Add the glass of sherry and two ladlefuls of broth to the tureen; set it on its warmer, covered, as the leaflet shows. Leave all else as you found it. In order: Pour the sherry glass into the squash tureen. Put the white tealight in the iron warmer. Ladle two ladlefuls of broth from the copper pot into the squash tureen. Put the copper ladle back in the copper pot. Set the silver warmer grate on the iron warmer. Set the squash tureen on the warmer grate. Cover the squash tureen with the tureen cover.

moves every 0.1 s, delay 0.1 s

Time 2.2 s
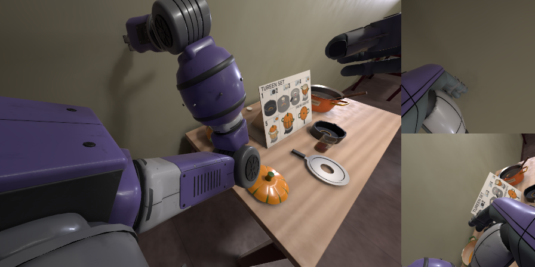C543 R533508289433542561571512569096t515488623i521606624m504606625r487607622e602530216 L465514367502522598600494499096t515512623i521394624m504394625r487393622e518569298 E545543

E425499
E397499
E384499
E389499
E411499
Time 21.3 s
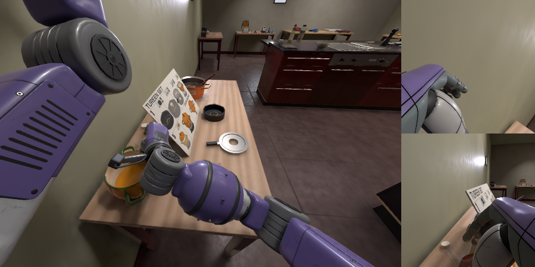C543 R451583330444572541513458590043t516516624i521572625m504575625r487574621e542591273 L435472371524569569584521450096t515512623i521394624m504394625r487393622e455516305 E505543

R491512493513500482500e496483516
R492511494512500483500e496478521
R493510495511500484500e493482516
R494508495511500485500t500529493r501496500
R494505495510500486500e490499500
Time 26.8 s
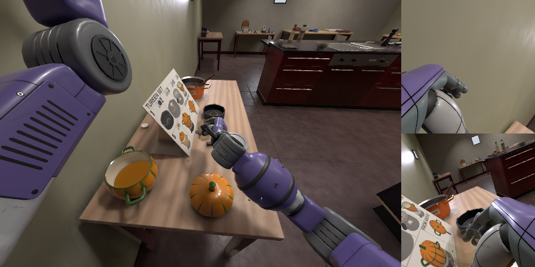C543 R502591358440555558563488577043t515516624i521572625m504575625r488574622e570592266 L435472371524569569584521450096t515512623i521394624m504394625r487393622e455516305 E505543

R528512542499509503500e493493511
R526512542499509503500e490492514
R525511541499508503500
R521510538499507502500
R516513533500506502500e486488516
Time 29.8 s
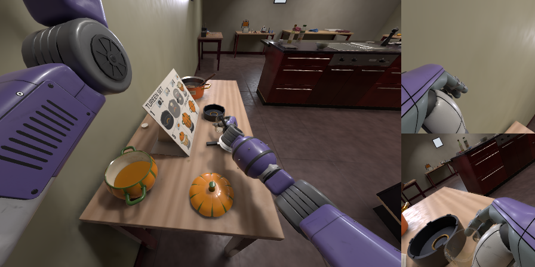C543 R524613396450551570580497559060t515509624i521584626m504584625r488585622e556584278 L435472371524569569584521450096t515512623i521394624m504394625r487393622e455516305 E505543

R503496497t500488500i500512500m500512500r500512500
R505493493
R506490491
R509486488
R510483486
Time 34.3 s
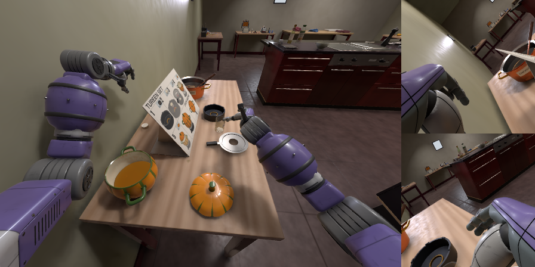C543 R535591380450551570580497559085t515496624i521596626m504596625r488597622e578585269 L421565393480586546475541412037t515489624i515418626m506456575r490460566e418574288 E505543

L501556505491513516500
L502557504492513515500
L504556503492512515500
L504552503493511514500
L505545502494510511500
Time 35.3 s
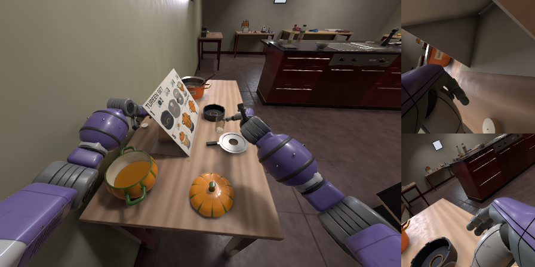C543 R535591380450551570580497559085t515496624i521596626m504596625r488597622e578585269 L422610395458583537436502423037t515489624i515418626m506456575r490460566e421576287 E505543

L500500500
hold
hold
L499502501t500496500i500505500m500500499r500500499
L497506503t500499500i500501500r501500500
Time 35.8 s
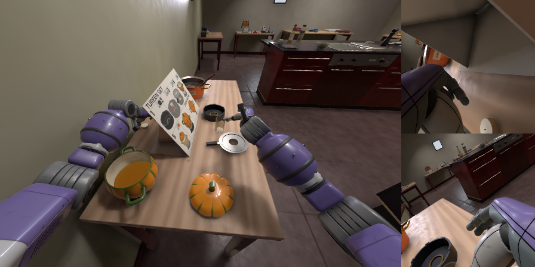C543 R535591380450551570580497559085t515496624i521596626m504596625r488597622e578585269 L422611395458583537436502423037t515489624i515418626m506456575r490460566e421576287 E505543

L495511505t500496500i500504500
L493515506t500501500i500499500
L491518508
L491519509t500501500i500499500
L493517507
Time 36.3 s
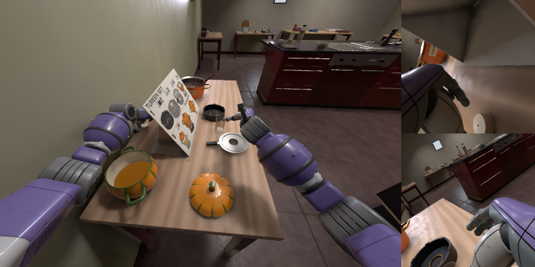C543 R535591380450551570580497559085t515496624i521596626m504596625r488597622e578585269 L419618398458583537436502423033t515487624i515420626m506456574r491460566e423574290 E505543

L494513505t500497500i500503500
L496507504t500495500i500505500
L498504502t500495500i500505500
Lt500496500i500505500
Lt500496500i500506500
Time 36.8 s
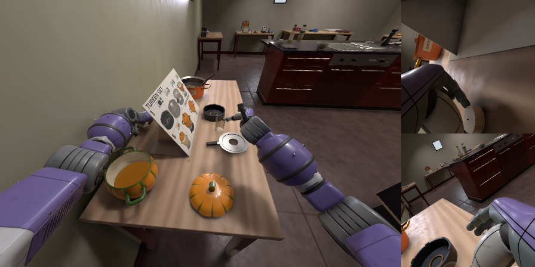C543 R535591380450551570580497559085t515496624i521596626m504596625r488597622e578585269 L417624401458583537436502424027t515483625i515424626m506456574r491460566e427569294 E505543

Lt500496500i500506500
Lt500496500i500506500
Lt500499500i500502500
Lt500495499i501506499r499500499
Lt500490498i501510497m500500497r499500497
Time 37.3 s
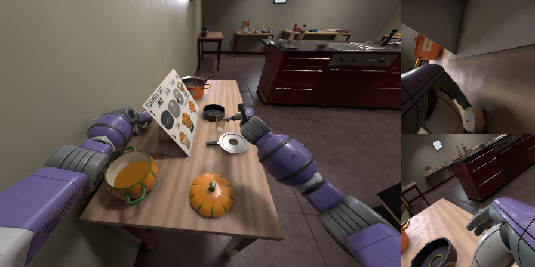C543 R535591380450551570580497559085t515496624i521596626m504596625r488597622e578585269 L416624401458583537436502423022t515480625i515430626m506457574r491460566e427569294 E505543

Lt500488498i501512497r500500497
Lm500500497r500500497
Lt501487497i501512497m500500497r500500497
R501500500t500497500i500503500m500503500r500503500 Lm500500497r500500497
R506498499498501498500t500492499i500505500m500509500r500509500 L500496499m500500497r500499497
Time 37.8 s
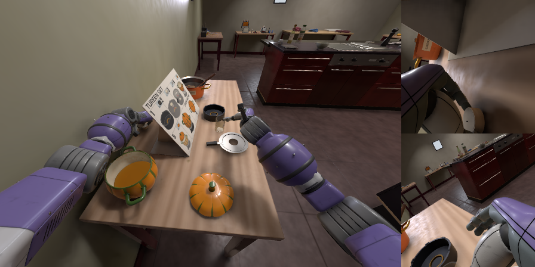C543 R535591380450551570580497559085t515496624i521597626m504597625r488597622e578585269 L416624401458583537436502423019t515478624i515431625m506456569r490460561e427569294 E505543

R513495497496502496500t500492499i500507499m500509500r500509500 L501491497
R524489495493503493500i500506499 L502483495t501488498m500500497r500499497
R535486493490505490500e519481504 L503473494
R543482491488506487500e521476506 L502462493499499500500m500500497r500499498
R549480490486507485500e521473506 L502453493
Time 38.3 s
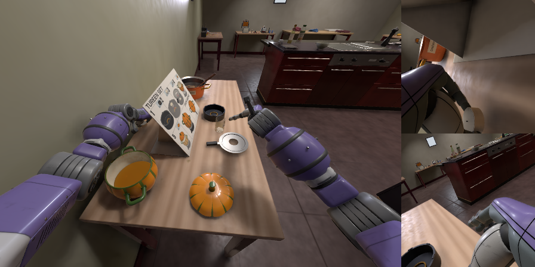C543 R548587377462565565583494555096t515488623i521605625m504606625r488607622e586577271 L417615399458583537436502423020t515479624i515431625m506456565r490459557e421573290 E505543

R551480490485507484500e518473507 L501447494500498500500
R550481491485507484500e515473507 L501445495500497500500m500499499r500499499
R551480491484507484500 L500444496500496500500
R551480490484507485500 L500443496500496500500
R549484488485507485500 L501447495499497500500
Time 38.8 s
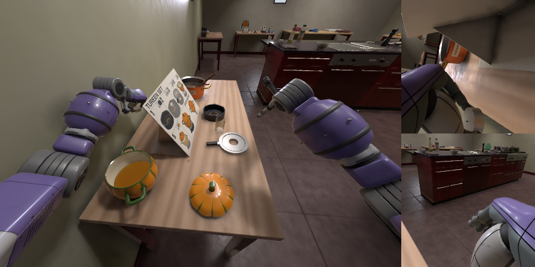C543 R577577371492588546587483547096t515488623i521605625m504606625r488607622e594563274 L418585395456583535440502420020t515479624i515431625m506455563r490457555e417566292 E505543

R548486485486507485500 L501448495500497500500
R547489480486507485500 L501447495500496500500
R547492475486507485500e515484492 L500446494500496500500
R546495472486506485500e516486489 L501447493500496500500
R547496470486507485500e516489487 L501446493500495500500
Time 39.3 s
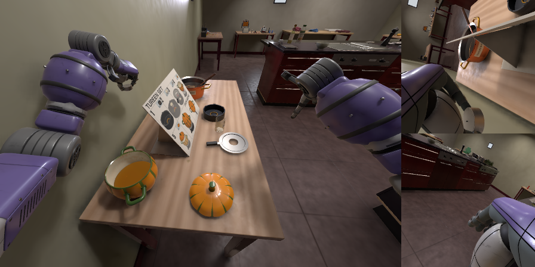C543 R601571361520595523586472542096t515488623i521605625m504606625r488607622e599555273 L418559393454583532445501417020t515479624i515431625m506455563r490457555e417556296 E505543

R544498471486507486500e514491487 L502449492499494500500
R544498471486507486500 L501449491500494500500
R545497471486506485500 L501454490500493500500
R545497470486506485500 L501462489500493500500
R542498473487506487500 L501474491500494500500
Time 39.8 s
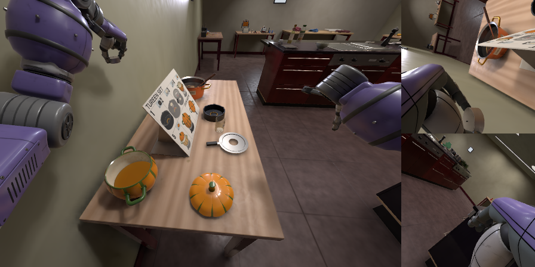C543 R628569344547588494582459541096t515488623i521605625m504606625r488607622e607551265 L418531388451583527454501411020t515479624i515431625m506455563r490457555e420539301 E505543

R535499477489505489500 L500486494500496500500
R526499483492504492500 L500493498
R515499490496502495500 L500498500500499501500
R508500495498501497500
L500500500500500500500
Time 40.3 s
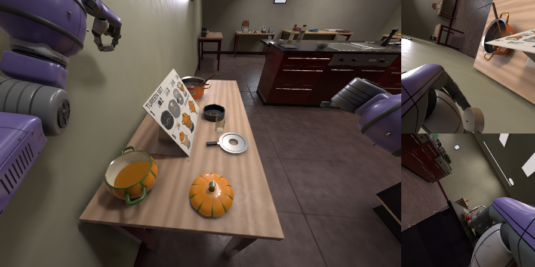C543 R646568332561575475577452542096t515488623i521605625m504606625r488607622e611549259 L418523385449583523461501408020t515479624i515431625m506455563r490457555e421534302 E505543

hold
Lt499488498
hold
hold
Rt517505501i500506498m500503500
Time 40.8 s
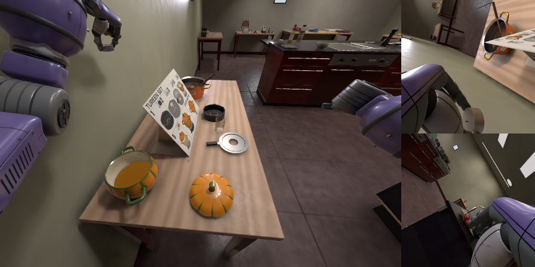C543 R646568332561575475577452542096t515488623i521605625m504606625r488607622e611549259 L418523385449583523461501408020t514479624i515431625m506455563r490457555e421534302 E505543

Rt546537497i502517492m500516497r499508497
Rt558568481i504531481m500529491r498516493 Lt502487497
Rt537587461i505530478m500537482r496524488
Rt496580455i503517485m500528482r496524484
Rt479549471m500514489r497516488
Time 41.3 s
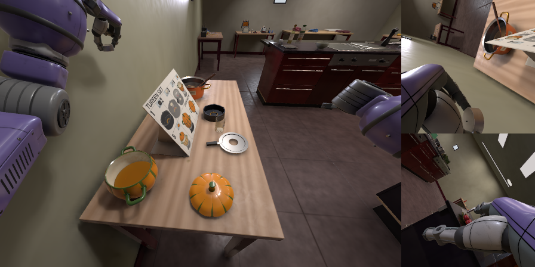C543 R646568332561575475577452542057t580568595i526638604m504643612r485629612e611549259 L418523385449583523461501408020t515478624i515431625m506455563r490457555e421534302 E505543

Rt483520489i500504496m501506494r498511489
Rt491506498i500495504m501499500r499506495
Rt499500501i498472513m500480512r501493505
Rt502497502i497451510m500454515r503467515
Rt504495503i498452497m500444505r504446509
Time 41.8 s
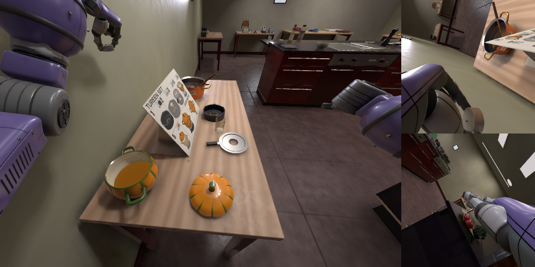C543 R646568332561575475577452542021t559601576i526630608m505645609r483641602e611549259 L418523385449583523461501408020t515478624i515431625m506455563r490457555e421534302 E505543

Rt502497502i499471492m500459494r503452497
Rt504497501m500480493r501473493
Ri500497498m500493496
Rr500496498
hold
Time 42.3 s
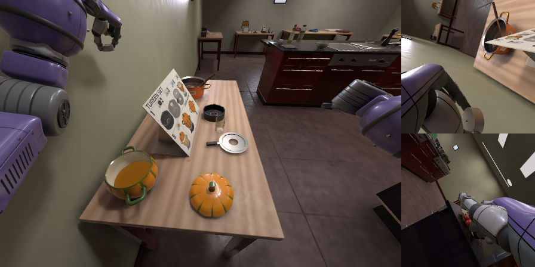C543 R646568332561575475577452542000t564596579i523581605m505585611r486581607e611549259 L418523385449583523461501408020t515478624i515431625m506455563r490457555e421534302 E505543

B500499501
B499496503
B498493505
B497491507
B496489510
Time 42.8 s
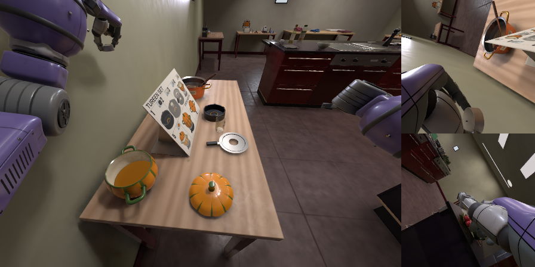C543 R646568332561575475577452542000t565596579i523580605m505585611r487578606e612549259 L418523385449583523461501408020t515478624i515431625m506455563r490457555e422534301 E505543

B496486512
B495484513
B495481515
B494479517
B493476520
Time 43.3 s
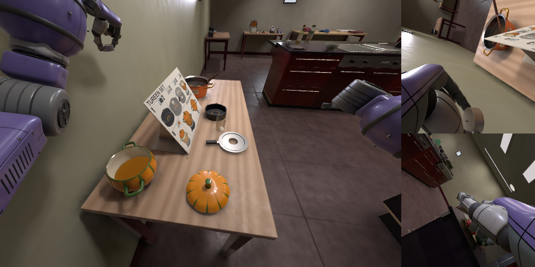C543 R646568332561575475577452542000t565596579i523580605m505585611r487578606e611549259 L418523385449583523461501408020t515478624i515431625m506455563r490457555e421534302 E505543

B493474521
B492473523
B492471524
B491469526
B491467527
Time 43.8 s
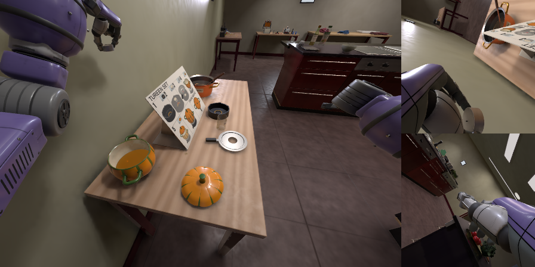C543 R646568332561575475577452542000t565596579i523580605m505585611r487578606e611549259 L418523385449583523461501408020t515478624i515431625m506455563r490457555e422534302 E505543

B490466528
B490465529
B490464530
B490463530
B490462531
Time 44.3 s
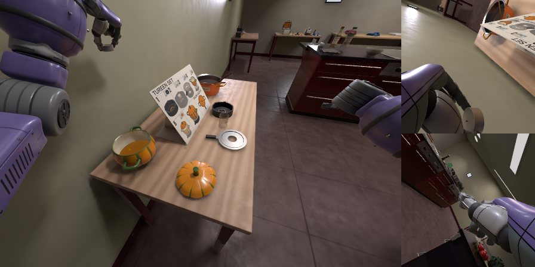C543 R646568332561575475577452542000t565596579i523580605m505585611r487578606e611549259 L418523385449583523461502408020t515478624i515431625m506455563r490457555e421534302 E505543

B489461532
B489461532
B489460532
B489459533
B489460533
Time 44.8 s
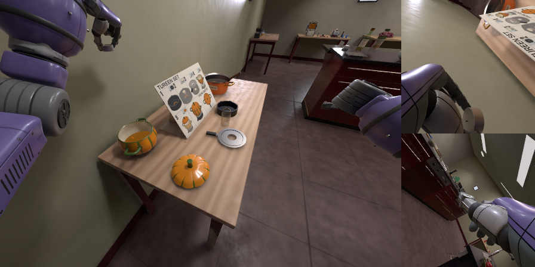C543 R646568332561575475577452542000t565596579i523580605m505585611r487578606e611549259 L418523385449583523461502408020t515478624i515431625m506455563r490457555e422534302 E505543

B489460534
B489460533
B489460533
B490461532
R501500500 L501500500 B490463530
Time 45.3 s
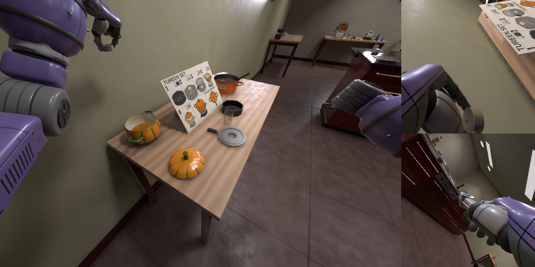C543 R646568332561575475577452542000t565596579i523580605m505585611r487578606e612549260 L418523385449583523461501408020t515478624i515431625m506455563r490457555e422534300 E505543

B490464530
B490464530
B490466528
B491468526
B492469525
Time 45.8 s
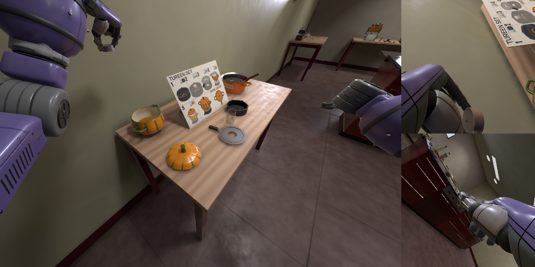C543 R646568332561575475577452542000t565596579i523580605m505585611r487578606e611549259 L418523385449583523461501408020t515478624i515431625m506455563r490457555e421534302 E505543

B492471524
B492472523
B492474521
B493477519
B494479518
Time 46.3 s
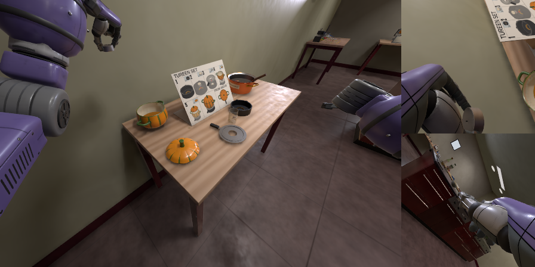C543 R646568332561575475577452542000t565596579i523580605m505585611r487578606e612549260 L418523385449583523461501408020t515478624i515431625m506455563r490457555e422534301 E505543

B495481516
B495483514
B496486512
B496488510
B497491508
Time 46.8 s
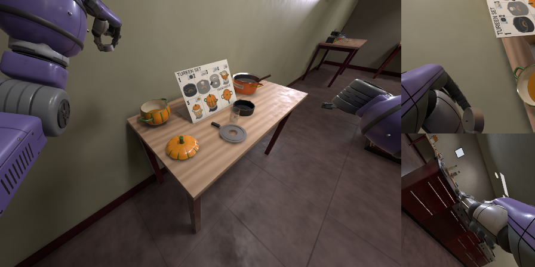C543 R646568332561575475577452542000t565596579i523580605m505585611r487578606e611549259 L418523385449583523461501408020t515478624i515431625m506455563r490457555e421534302 E505543

B498493505
B499496503
hold
B501498502
B502496503
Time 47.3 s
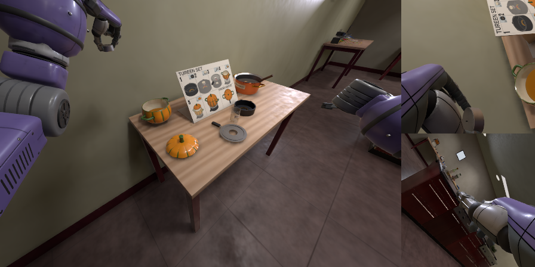C543 R646568332561575475577452542000t565596579i523580605m505585611r487578606e611549259 L418523385449583523461501408020t515478624i515431625m506455563r490457555e421534302 E505543

B504493506
B506490509
B508487511
B510485514
B512483516
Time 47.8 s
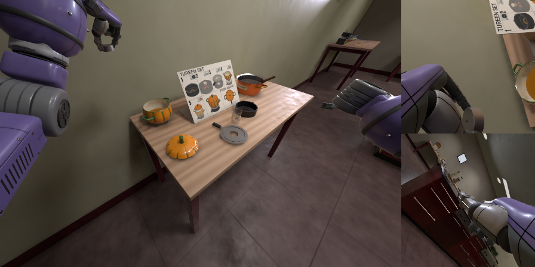C543 R646568332561575475577452542000t565596579i523580605m505585611r487578606e611549259 L418523385449583523461501408020t515478624i515431625m506455563r490457555e422534302 E505543

B513480518
B514477520
B516475523
B518473525
B519471527
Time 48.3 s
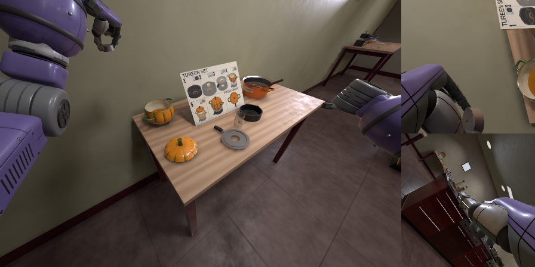C542 R646568332561575475577452542000t565596579i523580605m505585611r487578606e612549261 L418523385449583523461502408020t515478624i515431625m506455563r490457555e422534302 E505543

B520469528
B521468529
B523466531
B524465532
B524464533
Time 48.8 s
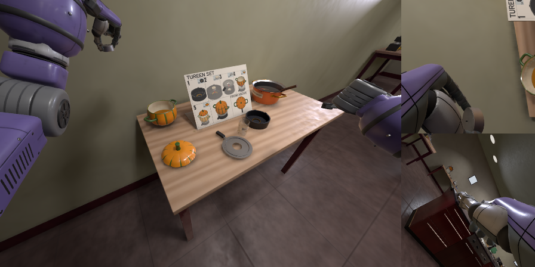C542 R646568332561575475577452542000t565596579i523580605m505585611r487578606e611549259 L418523385449583523461502408020t515478624i515431625m506455563r490457555e421534302 E505543

B524463534
B524463534
B526462535
B526461535
B526462535
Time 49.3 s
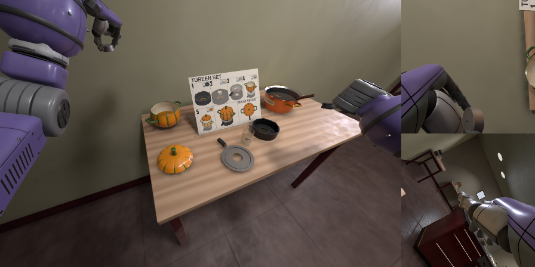C542 R646568332561575475577452542000t565596579i523580605m505585611r487578606e611549260 L418523385449583523461502408020t515478624i515431625m506455563r490457555e422534302 E505543

B526462535
B525462535
B524462534
B525462535
B524464533
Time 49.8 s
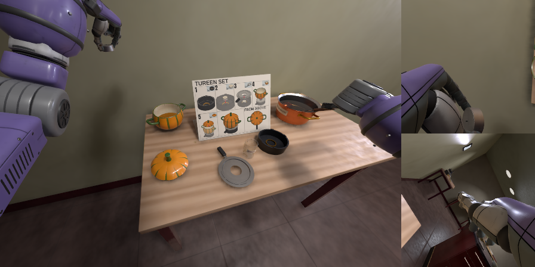C543 R646568332561575475577452542000t565596579i523580605m505585611r487578606e613549262 L418523385449583523461502408020t515478624i515431625m506455563r490457555e422534302 E505543

B524465532
B523466531
B522467530
B520469528
B519471526
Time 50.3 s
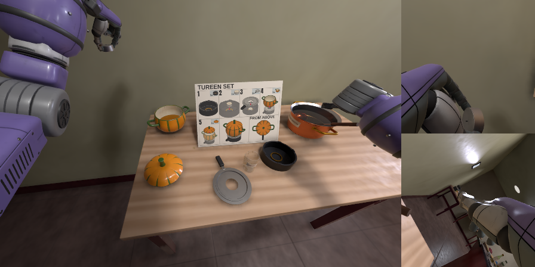C543 R646568332561575475577452542000t565596579i523580605m505585611r487578606e611549259 L418523385449583523461501408020t515478624i515431625m506455563r490457555e421534302 E505543

Lt500488498 B518473525
B516475523
B515477521
B513479519
B512481517
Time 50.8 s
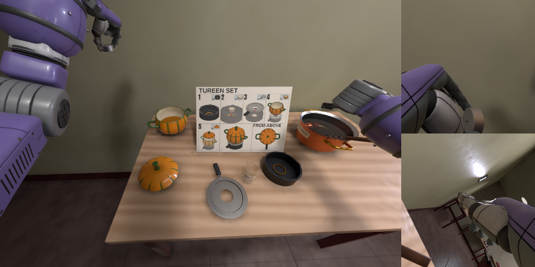C543 R646568332561575475577452542000t565596579i523580605m505585611r487578606e611549259 L418523385449583523461501408020t514479624i515431625m506455563r490457555e421534302 E505543

B510484515
B509487512
B507489509
B505492507
B503495505
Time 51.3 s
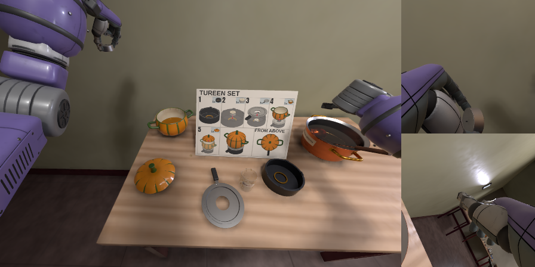C543 R646568332561575475577452542000t565596579i523580605m505585611r487578606e611549259 L418523385449583523461501408020t514479624i515431625m506455563r490457555e421534302 E505543

hold
hold
hold
hold
hold
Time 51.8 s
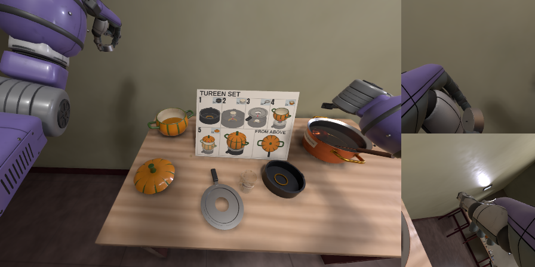C543 R646568332561575475577452542000t565596579i523580605m505585611r487578606e611549259 L418523385449583523461501408020t514479624i515431625m506455563r490457555e422534302 E505543

R500505499
R500512497
R501522495
R502530494500501499500
R502538492
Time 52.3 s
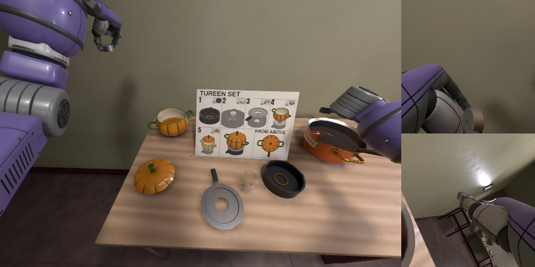C543 R646573331561575475577452542000t565596579i523580605m505585611r487578606e611551258 L418523385449583523461501408020t514479624i515431625m506455563r490457555e421534302 E505543

R502541490501501499500
R503538489
R504532490
R505527489e502505493
R504522490e502503494
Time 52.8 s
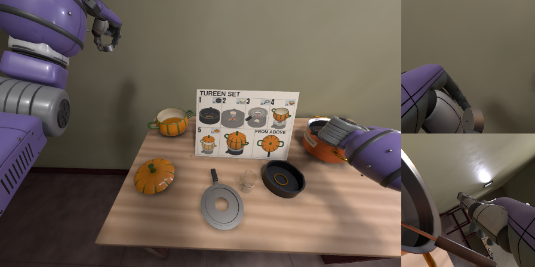C543 R648593325562574474576450541000t565596579i523580605m505585611r487578606e611559253 L418523385449583523461501408020t514479624i515431625m506455563r490457555e421534302 E505543

R503518492e501503495
R503516493i499492497m500491496r501492496 Lt502487498i502511498
R503511495i499487493m500485493r501487492
R501507497i499488493m500486492r501487492
R500503498i500489491m500488491r500489491
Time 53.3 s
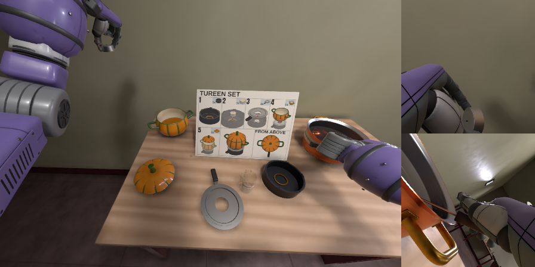C543 R650603321562574475576450541000t565596579i522570599m505573605r488568600e612560250 L418523385449583523461501408020t515478624i515430626m506455563r490457555e421534302 E505543

Ri500491491m500490490r500490490
Ri500492490m500491489r500492489
Ri500493490m501492489r500495493
Rm501493489r500502503
Ri500501503m501493488
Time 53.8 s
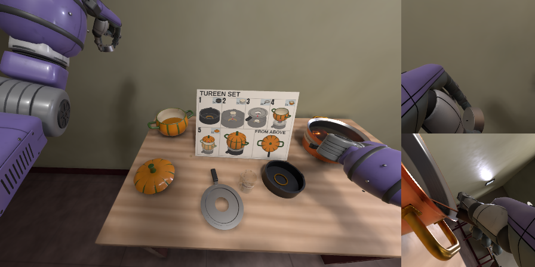C543 R650604321562574474576450541000t565596579i522557586m504558590r487555586e612560250 L418523385449583523461501408020t515478624i515430626m506455563r490457555e421534302 E505543

Ri500503505m500494488
Rm500494488
Rt499500500i500499499m499500500r500499498
Rt497501500m500500499r500498498
Rt496502500i500498497m500500499r500498497
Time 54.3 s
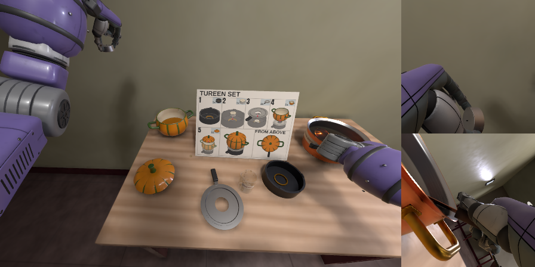C543 R650604321562574474576450541000t564596579i522558588m505549573r488558591e612560250 L418523385449583523461501408020t515478624i515430626m506455563r490457555e421534302 E505543

Rt495502500i500498497m500500498r500497497
Rt495502499i500498496m500500498r500497496
Ri500498496m500500498r500498496
Rt497501499i500498497m500500497r501498497
Rt497501500i500498497m500500497r501498497
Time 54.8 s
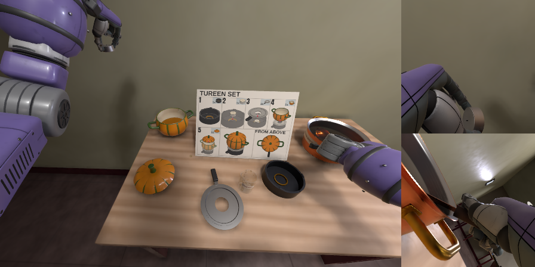C543 R650604321562574475576450541000t558599578i522554582m505550571r487554584e612560250 L418523385449583523461501408020t515478624i515430626m506455563r490457555e421534302 E505543

Ri500498497m500500497r500498497
Ri500499497m500500497
Rt502499501i500499497m500500497r500499497
Rt505498501i500499497m500500497r500499497
Rt507497501i500499497m500500497r500499497
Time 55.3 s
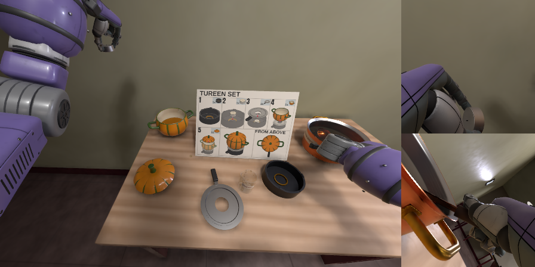C543 R650604321562574475576450541000t557599578i522552578m505549567r488551580e612560250 L418523385449583523461501408020t515478624i515430626m506455563r490457555e421534302 E505543

Rt507497501i500499497m500500497r500499497
R501500500i500499497r500499497
R502499500499498499500i500499497m500501497r500499497
R505497499498496497500i500499497r500499497
R509494498496492495500i500499497m500501497r500499497
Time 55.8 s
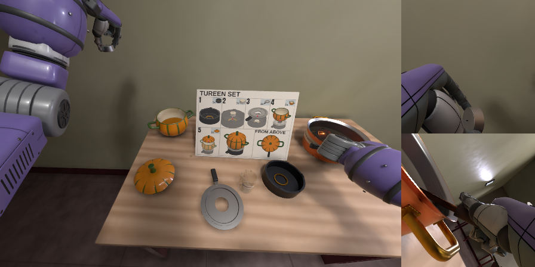C543 R650603321563573476575449542000t562598578i522550574m505549563r488550575e613560249 L418523385449583523461501408020t515478624i515430626m506455563r490457555e421534302 E505543

R513491498495488493500i500499497r500499497
R515488499495486491500i500499497m500501497r500499497
R516487500495484490500t502498501i500500497m500501497
R516485501494483490500i500500497m500501497r500500497
R515484502494483489500i500500497m500501497
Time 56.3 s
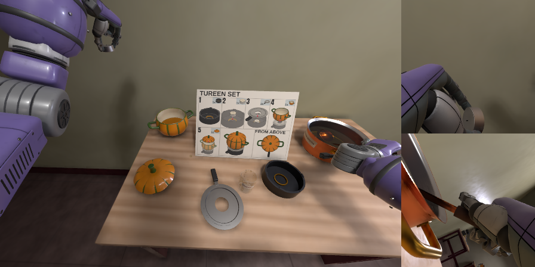C543 R658597321577562486556444561000t563597579i522548571m505547561r488548571e617555241 L418523385449583523461501408020t515478624i515430626m506455563r490457555e421534302 E505543

R514483503494483489500i500500497r500500497
R513484505494483490500i500500497m500501497
R512483506495483490500r500500498
R511483507495483490500i501500497m500501497r500500498
R509483508495483490500r500500498
